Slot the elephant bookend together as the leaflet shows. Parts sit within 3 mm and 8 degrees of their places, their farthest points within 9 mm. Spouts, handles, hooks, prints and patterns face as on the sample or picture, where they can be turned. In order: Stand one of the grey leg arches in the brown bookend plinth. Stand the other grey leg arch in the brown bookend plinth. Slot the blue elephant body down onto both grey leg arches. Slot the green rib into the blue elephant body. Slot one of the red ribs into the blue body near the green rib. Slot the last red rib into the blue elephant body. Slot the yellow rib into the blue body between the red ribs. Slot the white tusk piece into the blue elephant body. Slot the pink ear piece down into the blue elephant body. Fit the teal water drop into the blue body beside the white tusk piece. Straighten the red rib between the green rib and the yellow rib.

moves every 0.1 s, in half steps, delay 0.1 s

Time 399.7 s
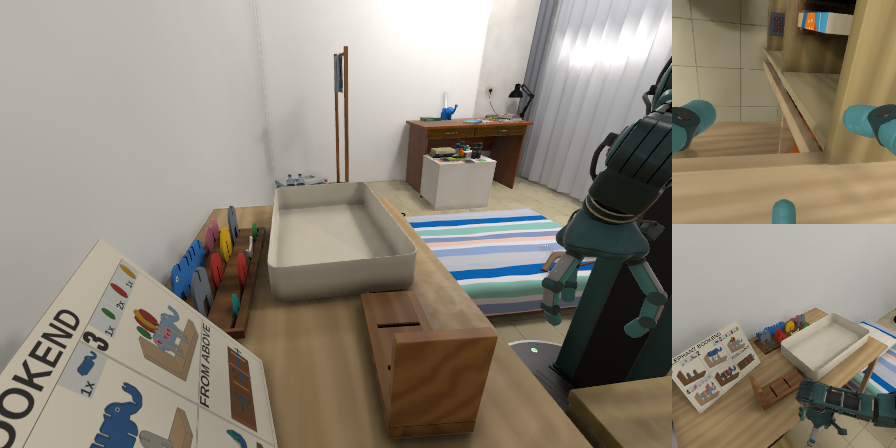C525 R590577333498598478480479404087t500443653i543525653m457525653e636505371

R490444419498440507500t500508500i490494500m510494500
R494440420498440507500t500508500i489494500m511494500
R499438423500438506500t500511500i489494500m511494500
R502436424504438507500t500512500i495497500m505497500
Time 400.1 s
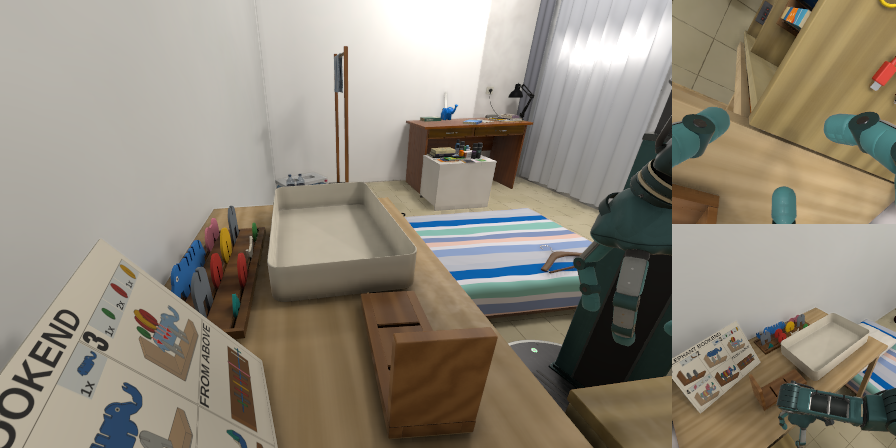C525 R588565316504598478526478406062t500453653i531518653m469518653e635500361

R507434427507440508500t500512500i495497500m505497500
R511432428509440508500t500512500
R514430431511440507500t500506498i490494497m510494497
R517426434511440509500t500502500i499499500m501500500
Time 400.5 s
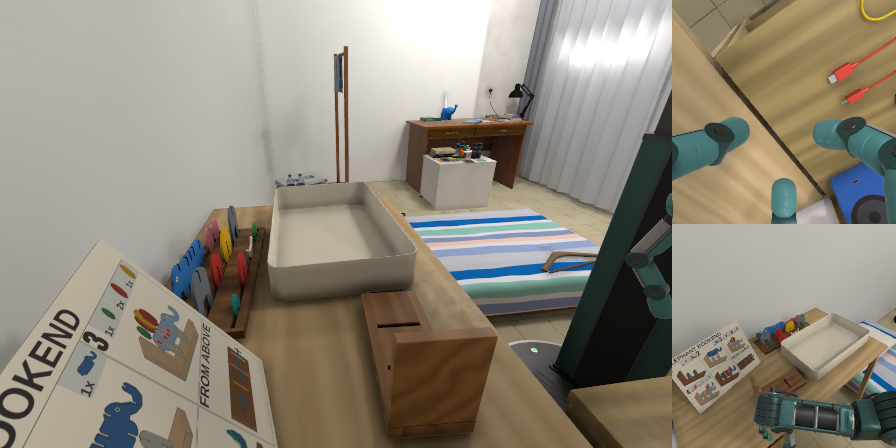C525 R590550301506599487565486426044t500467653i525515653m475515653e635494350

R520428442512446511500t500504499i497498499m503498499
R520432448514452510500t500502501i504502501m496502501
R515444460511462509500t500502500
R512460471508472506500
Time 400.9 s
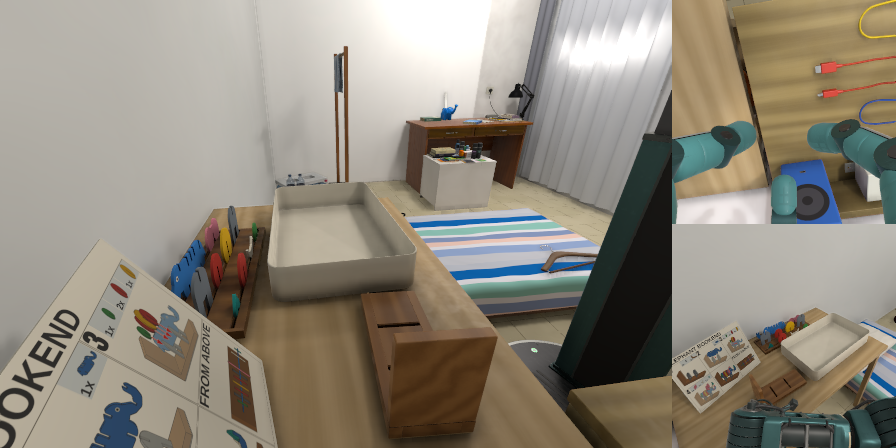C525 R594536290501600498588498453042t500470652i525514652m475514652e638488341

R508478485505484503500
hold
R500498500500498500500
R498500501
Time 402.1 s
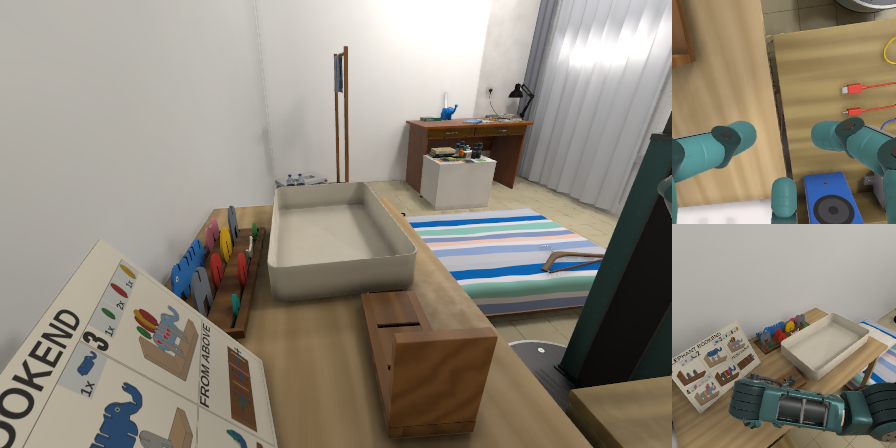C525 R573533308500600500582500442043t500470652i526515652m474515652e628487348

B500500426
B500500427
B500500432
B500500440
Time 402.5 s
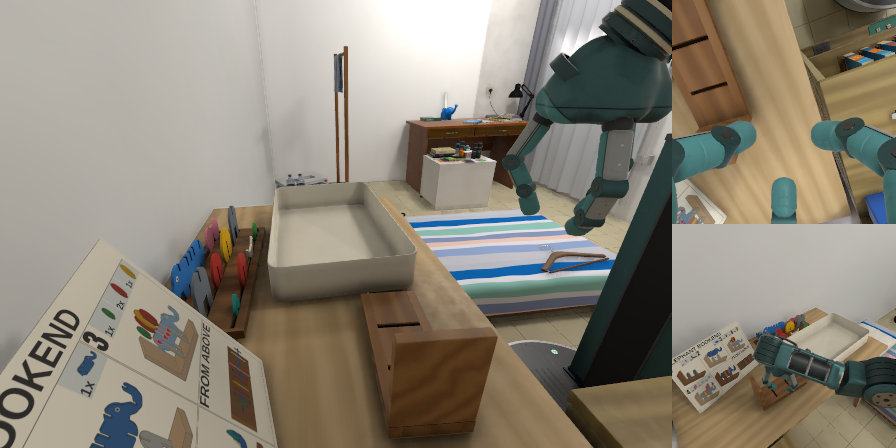C525 R557533331500600500569500428043t500470652i526515652m474515652e617487362

B500500449
B500500462
R501500498 B500500476
R503500497
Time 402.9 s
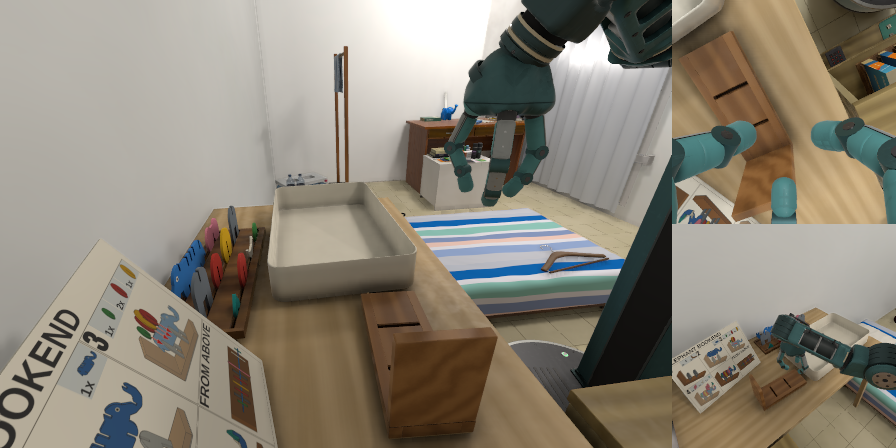C525 R549533347500600500560500420043t500470652i526515652m474515652e613487370

R503500495 B505500499
B514500501
B524500501
B532500501
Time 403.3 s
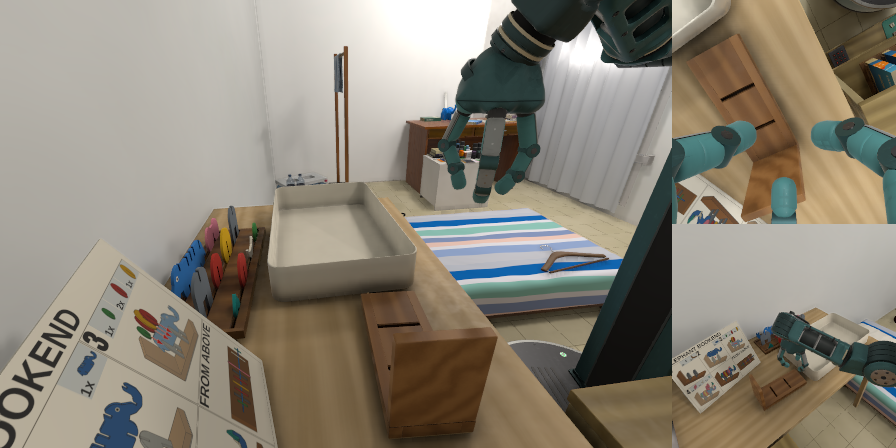C525 R543533347500600500560500420043t500470652i526515652m474515652e607487370

B540500500
B548500500
R498500501 B555500500
B560500500
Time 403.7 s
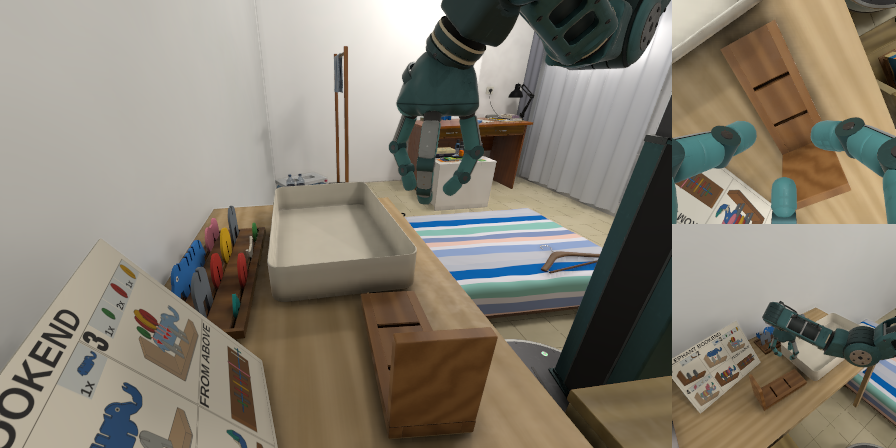C525 R525533348500600500560500420043t500470652i526515652m474515652e588487372

B564500499
B568500499
B570500500
B571500500
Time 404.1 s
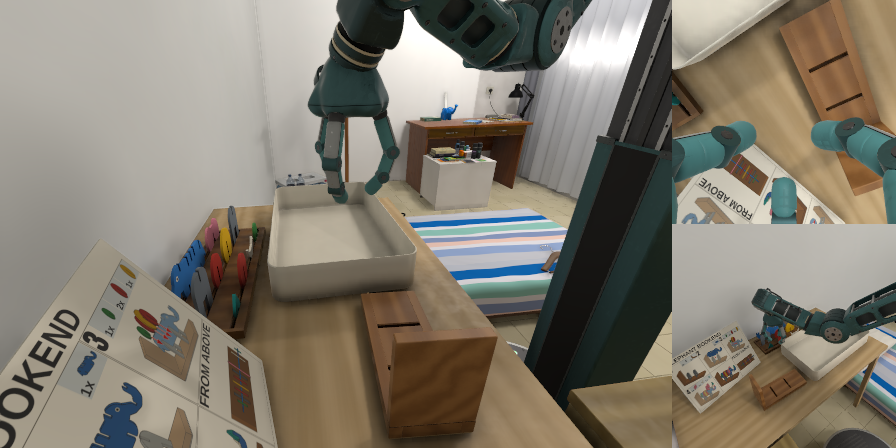C525 R496533351500600500560500420043t500470652i526515652m474515652e559487374

B571500500
B569500500
B566500500
B562500500
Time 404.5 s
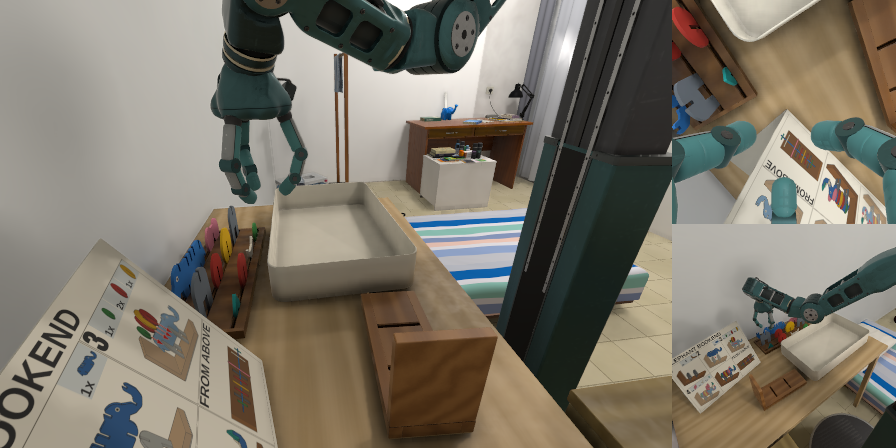C525 R466533353500600500560500420043t500470652i526515652m474515652e530487376

B557500500
B551500500
B544500500
B537500500
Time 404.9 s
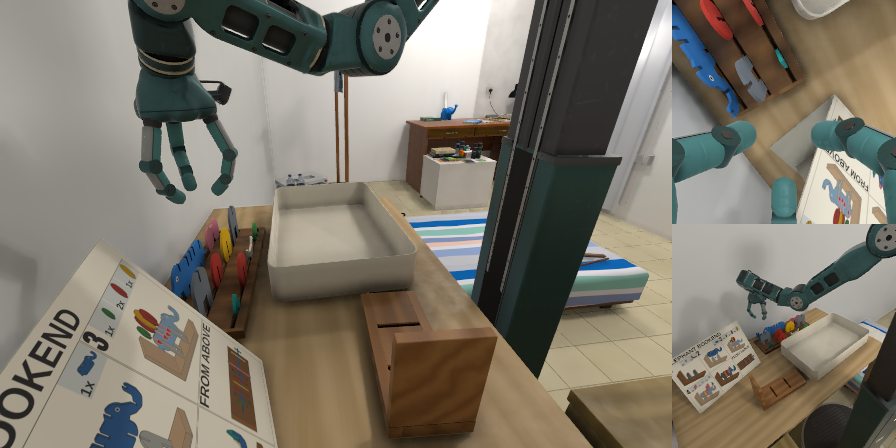C525 R441533355501600500560500420043t500470652i526515652m474515652e507487378

B528500500
B519500500
B509500500
hold
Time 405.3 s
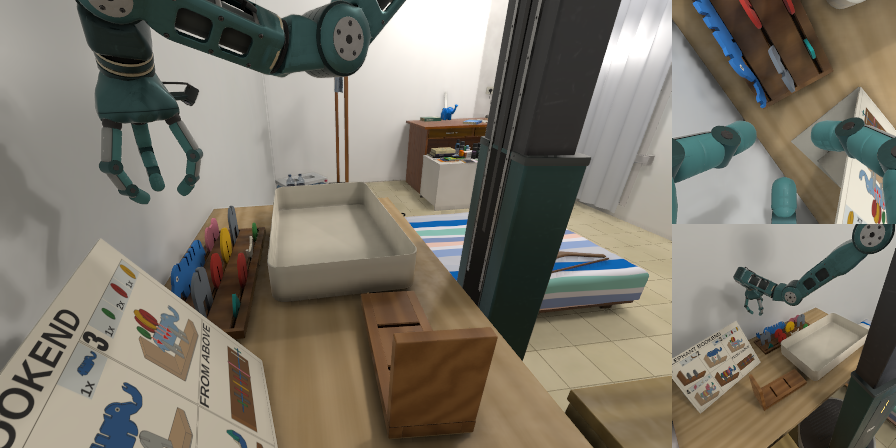C525 R434533356501600500560500420043t500470652i526515652m474515652e498487379

hold
B500500500
R500508500e500508500
R496526501e500522500
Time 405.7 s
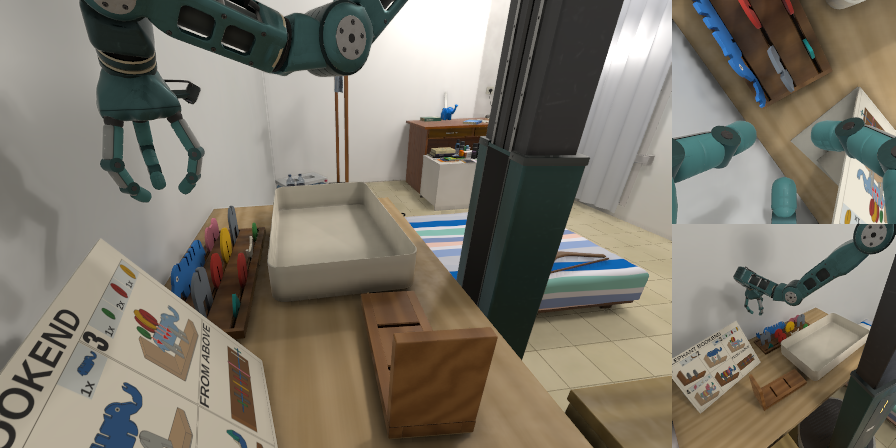C525 R435533355500600500560500420043t500470652i526515652m474515652e499487379

R496540501e500536500
R500548500e500542500
R502550499e500544500
R502544499e500544500
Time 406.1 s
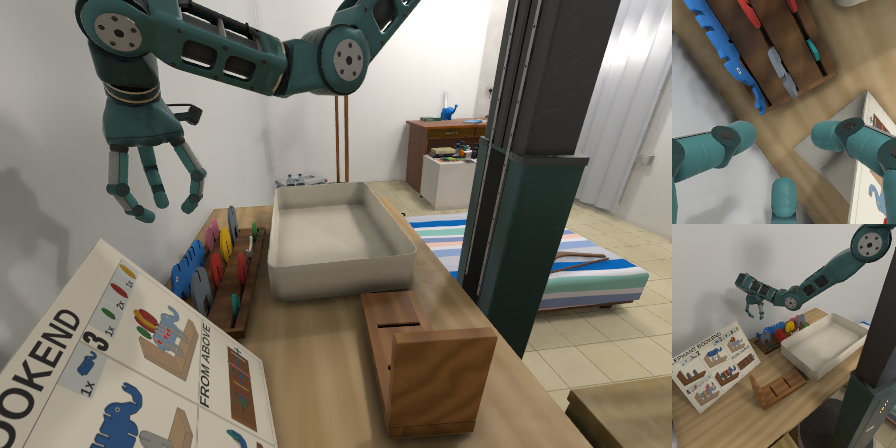C525 R435545356500600500560500420043t500470652i526515652m474515652e499496379

R500542500e500544500
R498544501e500542500
R500542500e500542500
R500540500e500542500
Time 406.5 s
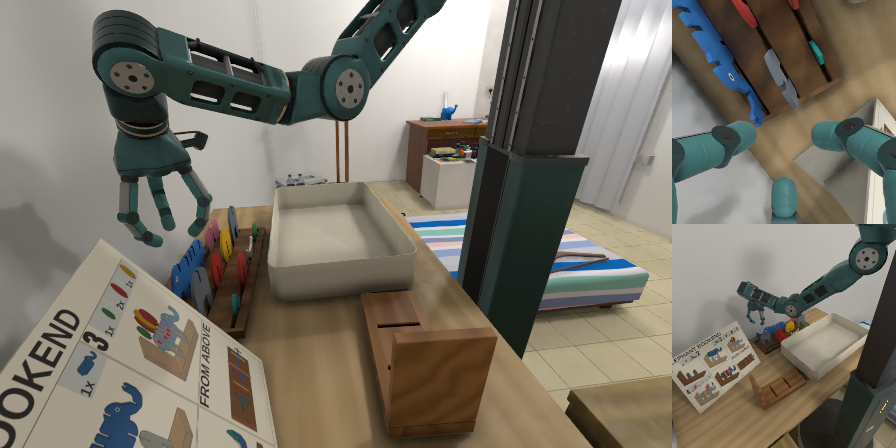C525 R435554356500600500560500420043t500470652i526515652m474515652e499505379

R500538500e500542500
R501540502e500542500
R501534502e500540500
R500522500e498532499
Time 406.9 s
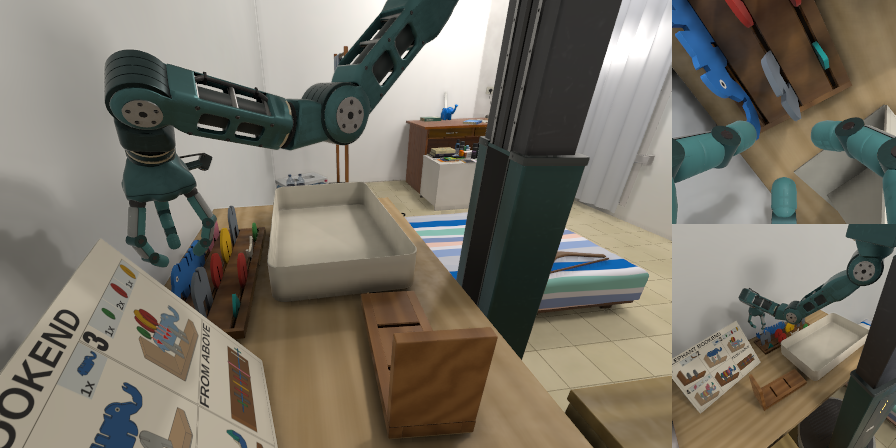C525 R435561356500600500560500420043t500470652i526515652m474515652e499514379

hold
hold
hold
hold
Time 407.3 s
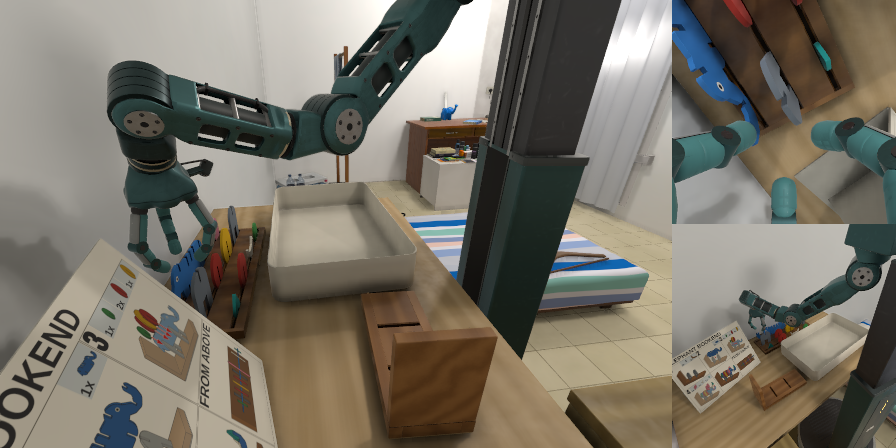C525 R435562356500600500560500420043t500470652i526515652m474515652e498516379

hold
R501514510
R503530518
R503544524
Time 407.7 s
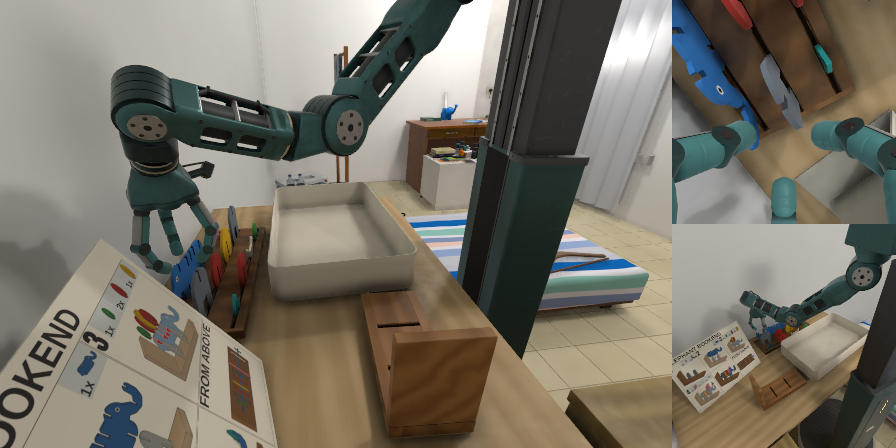C525 R435566358500600500560500420043t500470652i526515652m474515652e499517380

R503552524
R503556518
R500552506
R500544500
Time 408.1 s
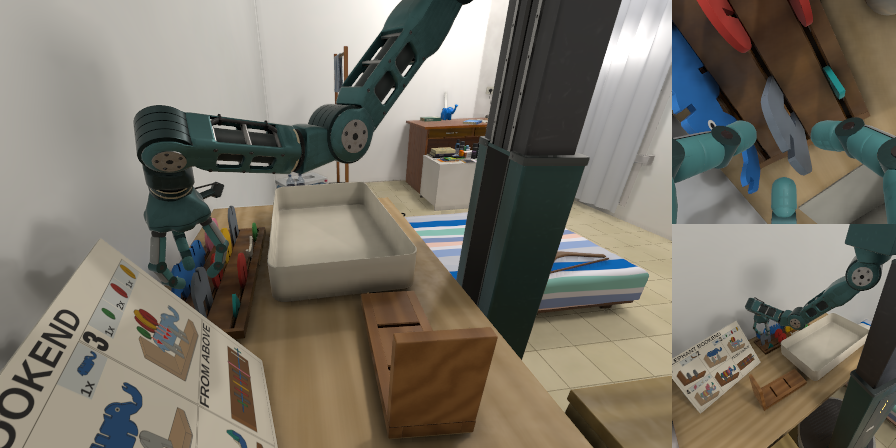C525 R436576361500600500560500420043t500470652i526515652m474515652e501520383

R500536500
R500522500
hold
hold
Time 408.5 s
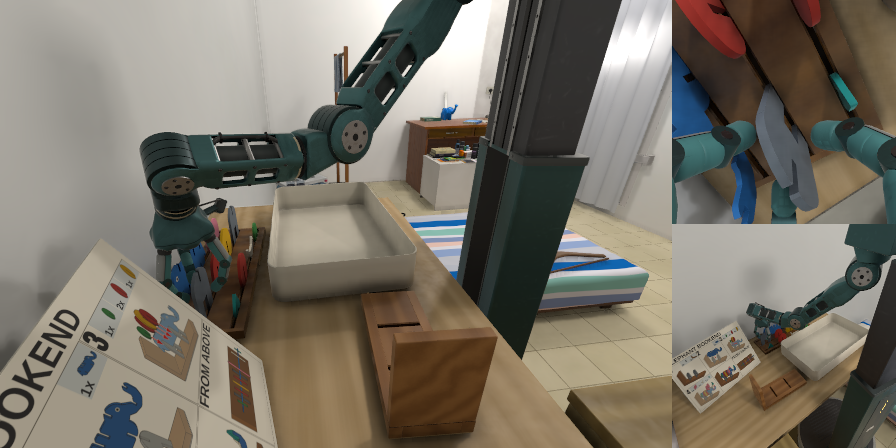C525 R436581361500600500560500420043t500470652i526515652m474515652e501520383

hold
Rt500502500i498499500m502499500
Rt500505500i496497500m504497500
hold
Rt500505500i496497500m504497500
Rt500505500i496497500m504497500
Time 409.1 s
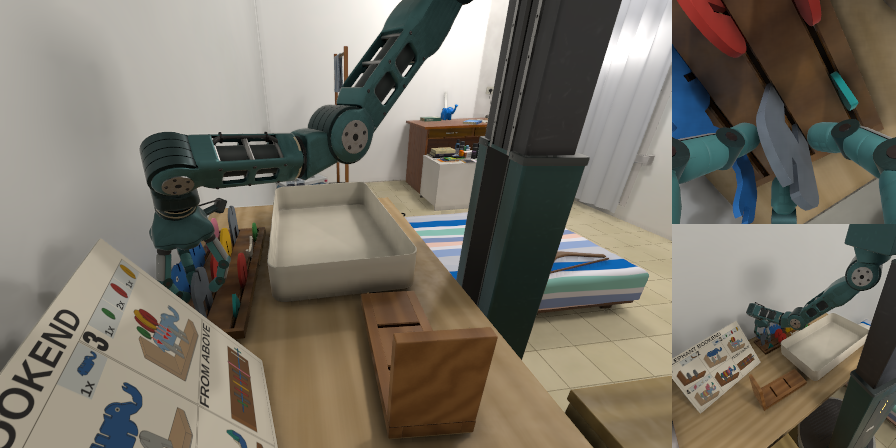C525 R436581361500600500560500420035t500474652i522513652m478513652e501520383

Rt500505500i496497500m504497500
Rt500505500i496497500m504497500
Rt500505500i495497500m505497500
Rt500505500i495497500m505497500
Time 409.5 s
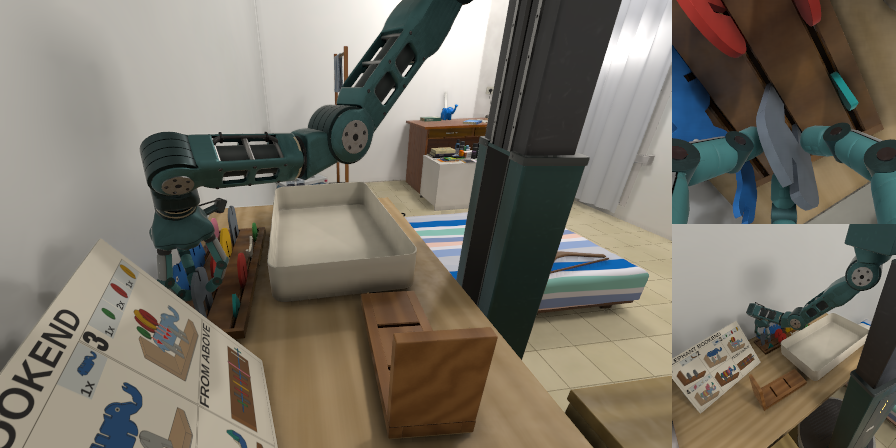C525 R436581361500600500560500420024t500480652i518510653m482510653e501520383

Rt500505500i495497500m505497500
Rt500505500i495497500m505497500
Rt500505500i495497500m505497500
Rt500505500i495497500m505497500
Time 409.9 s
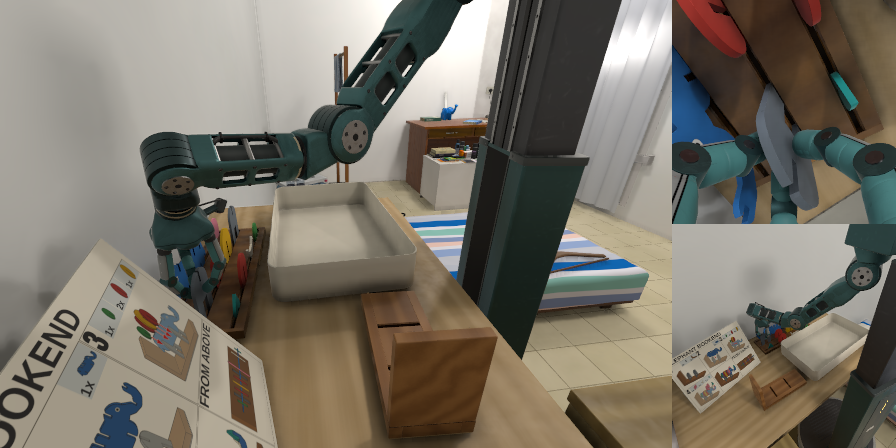C525 R436581361500600500560500420012t500486652i512507653m488507653e501520383

Rt500503500i499500499m505497499
Rt500499500m506497499
Rm506496499
Rt500506498i490494496m507496496
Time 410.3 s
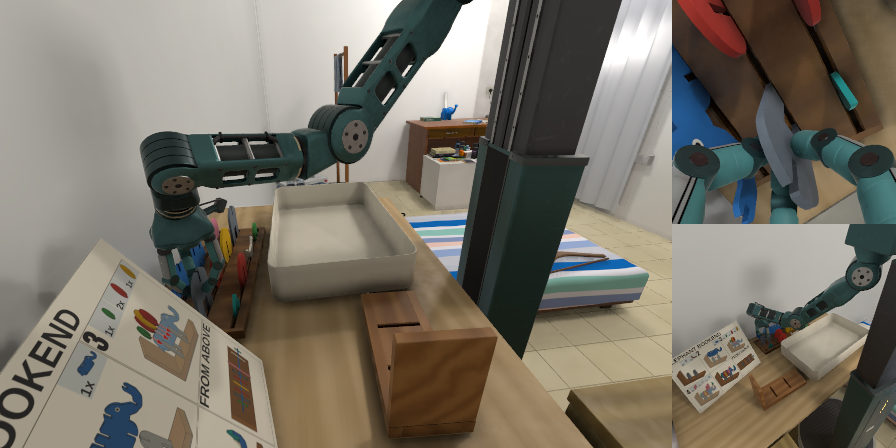C525 R436581361500600500560500420008t500487653i513508653m492505653e501520383

Rt500515492i479488488m517490487
Rt500523487i470483479m525485478
Rt500521486i469482476m527485477
hold
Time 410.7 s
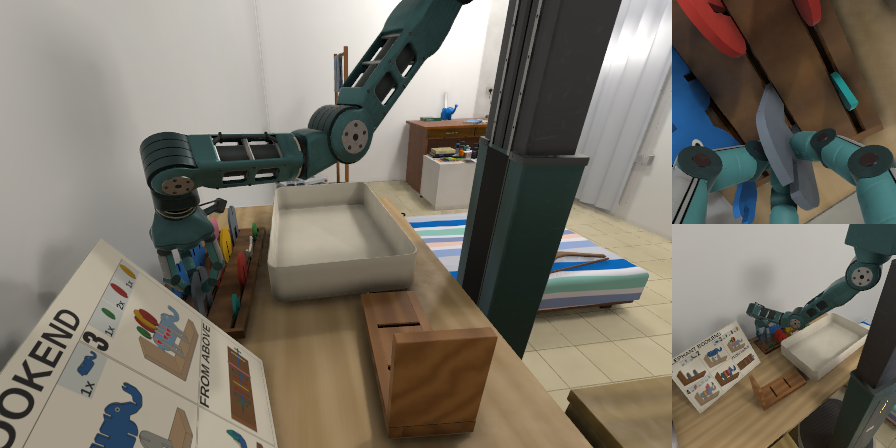C525 R436581361500600500560500420001t500493651i511507653m494503651e501520383

Rt500519488
hold
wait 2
R500492500
R500484500
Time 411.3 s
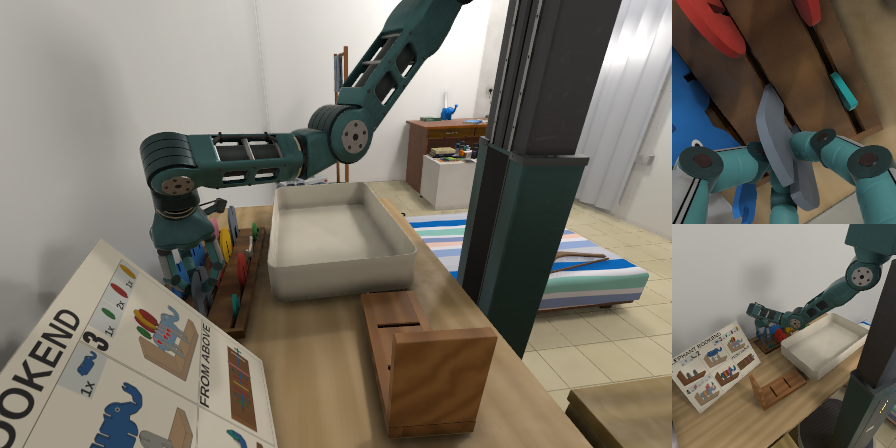C525 R436580361500600500560500420001t500493650i511506653m494503651e501520383

R500476500
R500472500
R500480500
hold
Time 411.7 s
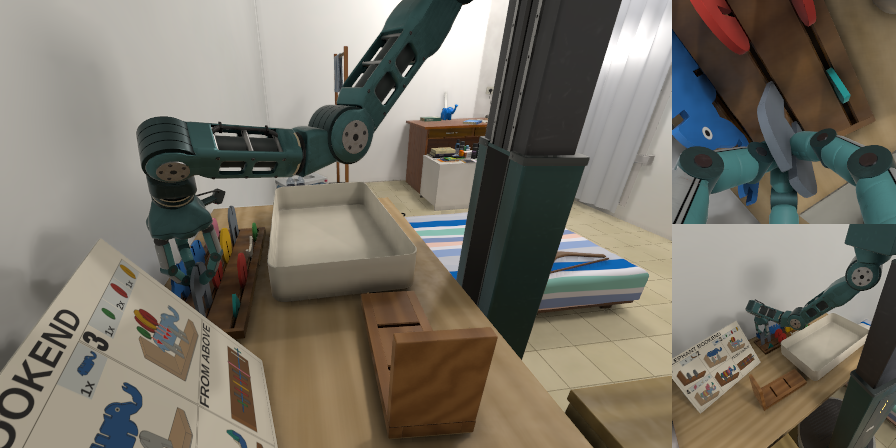C525 R436575361500600500560500420000t500494650i511507653m495503651e501520383

hold
R500500500
R500496500
R500484500
R504468499
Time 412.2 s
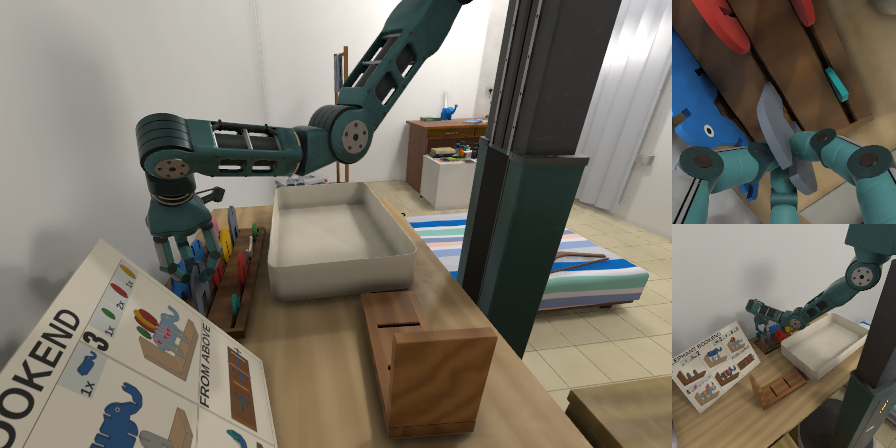C525 R436574361500600500560500420000t500494650i511507653m495503651e501520383

R517448495500494500500
R536438487502484499500
R564456476502470499500
R588482467501458498500
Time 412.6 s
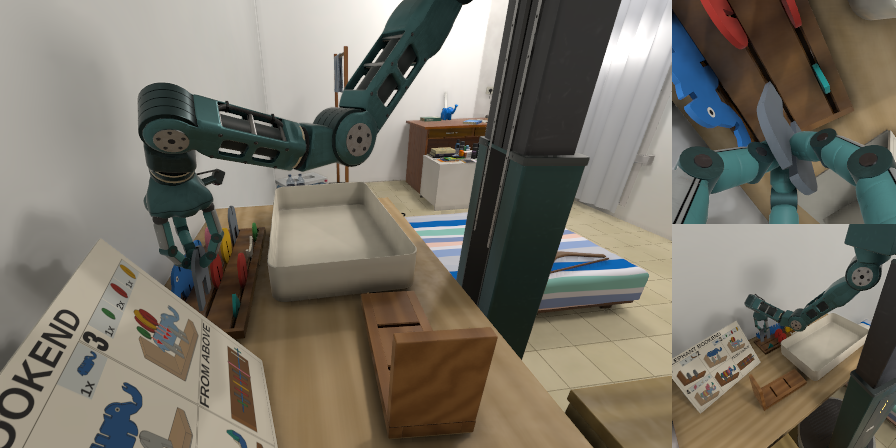C525 R443563358500600501569501427000t500494650i511507653m495503651e506524383

R601500461501452498500
R603508460500450500500
R601514461500452500500
R599514461501452498500
